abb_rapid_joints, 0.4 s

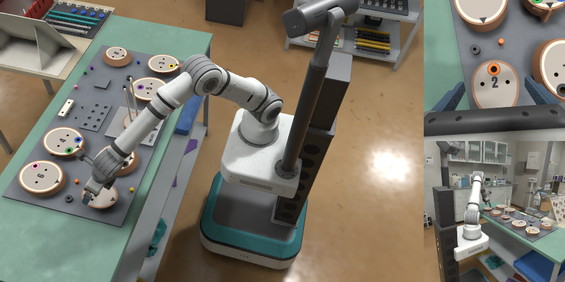R joints -50 39 86 -29 46 76, 539 453 90, 41 -5 -91, -13 -99 0, 110. Torso joints 415. Base. Camera 4 1051 1293, 14 -59 -79, -96 -26 3
MoveAbsJ [-50.1,38.7,85.9,-29.1,45.6,76.3], vmax, fine, tool0;
g_MoveTo 110.0;
Set_torso [414.8];
Set_base [0.0,0.0,0.0];

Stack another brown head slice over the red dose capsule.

MoveAbsJ [-50.1,40.5,87.1,-29.9,43.2,77.8], vmax, fine, tool0;
